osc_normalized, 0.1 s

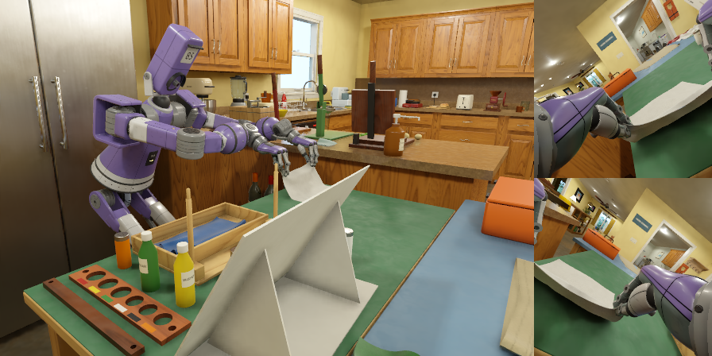R 635 77 92, 40 -9 -91, 89 -21 41, 0, tips 15 41 126, 26 49 125, 8 51 127, -10 43 56. L 679 279 93, 39 -9 -92, -89 21 -40, 0, tips 16 -41 126, 25 -50 125, 8 -50 127, -10 -43 56. Base. Camera 1139 -1144 424, -41 87 -26, 90 43 1

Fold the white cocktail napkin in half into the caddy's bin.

[0.000, 0.000, 0.000, 0.000, 0.000, 0.000, 1.00, 0.000, 0.000, 0.000, 0.000, 0.000, 0.000, 0.000, 0.000, 0.000, 0.000, 0.000, 0.000, -0.002, -0.001, 0.002, -0.001, 0.005, -0.003, 1.00, 0.000, 0.000, 0.000, 0.000, 0.000, 0.000, 0.000, 0.000, 0.000, 0.000, 0.000, 0.000, 0.000, 0.000, 0.000]
